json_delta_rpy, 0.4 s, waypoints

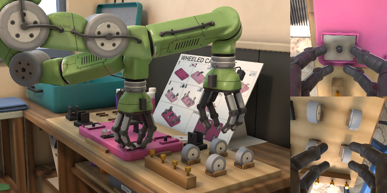R 548 -302 134, 0 0 -100, 21 -98 0, 34, tips 18 -25 147, 18 25 147, -18 24 146, -18 -24 146. L 401 -119 61, 0 1 -100, 100 -1 0, 36, tips 19 25 147, 18 -27 147, -18 -16 145, -18 16 145. Base. Camera -167 -1060 404, 53 83 -19, 84 -54 0

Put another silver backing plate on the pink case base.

{"right": {"position": {"x": -0.1, "y": -0.2, "z": 0.0}, "grip": 0.34, "thumb": {"thumb_x": 0.0, "thumb_y": -5.0, "thumb_z": 0.0}, "index": {"index_x": 0.0, "index_y": 4.0, "index_z": 0.0}, "middle": {"middle_x": 0.0, "middle_y": 5.0, "middle_z": 0.0}, "ring": {"ring_x": 0.0, "ring_y": -5.0, "ring_z": 0.0}}, "left": {"position": {"x": 0.1, "y": -0.4, "z": -0.7}, "rotation": {"roll": -0.1, "pitch": 0.0, "yaw": 0.0}, "grip": 0.31, "thumb": {"thumb_x": 0.0, "thumb_y": 3.6, "thumb_z": 0.0}, "index": {"index_x": 0.0, "index_y": -1.5, "index_z": 0.0}, "middle": {"middle_x": 0.0, "middle_y": -12.2, "middle_z": 2.1}, "ring": {"ring_x": 0.0, "ring_y": 11.7, "ring_z": 2.1}}, "base": {"forward": 0.1, "left": -0.1, "turn_left": 0.0}}
